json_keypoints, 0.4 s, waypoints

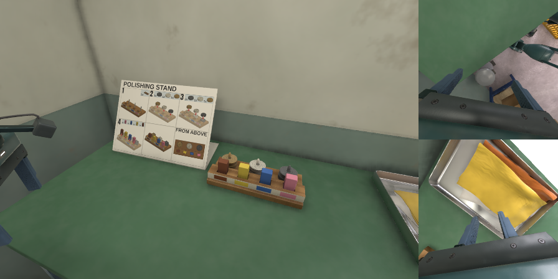R 376 -593 110, 7 -15 -99, -89 -45 0, 43. L 371 297 198, -1 0 -100, -97 -23 1, 109. Base. Head -6 31. Camera 119 -9 471, 85 -9 -52, -10 -99 0
{"right": {"points": [367.2, -575.4, 228.5, 404.1, -578.8, 110.0, 347.7, -607.3, 110.1]}, "left": {"points": [372.3, 296.9, 318.5, 308.9, 282.3, 198.9, 434.1, 312.1, 198.1]}, "base": [0.0, 0.0, 0.000], "head": [-0.101, 0.549]}

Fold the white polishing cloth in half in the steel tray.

{"right": {"points": [438.5, -600.3, 194.6, 470.3, -604.7, 74.7, 407.1, -606.5, 74.7]}, "head": [-0.100, 0.551]}
